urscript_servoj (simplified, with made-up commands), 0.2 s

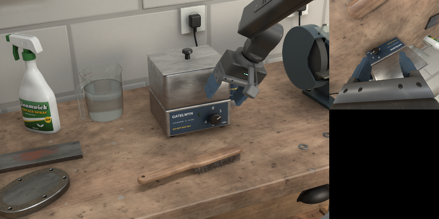R joints 13 14 110 34 37 -11, 434 -80 140, 46 24 -86, 34 85 41, 70. Camera -257 616 598, 71 -53 -45, -62 -78 -5
servoj([0.2298, 0.2391, 1.9227, 0.5933, 0.6385, -0.2002])
rq_move(65)

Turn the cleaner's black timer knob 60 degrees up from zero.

servoj([0.2273, 0.2331, 1.9209, 0.5883, 0.6440, -0.1913])
